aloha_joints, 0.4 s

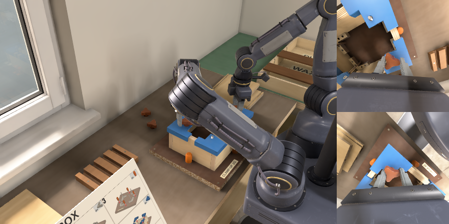R joints -48 21 -24 121 -13 49 169, 338 -90 143, 0 0 -100, -71 71 0, 39. L joints 13 43 48 98 -51 73 -155, 458 94 141, 0 0 -100, 49 87 0, 39. Torso joints 464. Base. Camera -67 907 908, 48 -64 -60, -80 -60 1
[0.235, 0.753, 0.846, 1.702, -0.898, 1.275, -2.702, 0.35, -0.846, 0.371, -0.425, 2.109, -0.219, 0.849, 2.951, 0.35, 0.464, 0.000, 0.000, 0.000]

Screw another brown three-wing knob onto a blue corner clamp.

[0.233, 0.753, 0.846, 1.701, -0.897, 1.276, -2.702, 0.62, -0.847, 0.372, -0.424, 2.110, -0.219, 0.849, 2.953, 0.62, 0.464, 0.000, 0.000, 0.000]
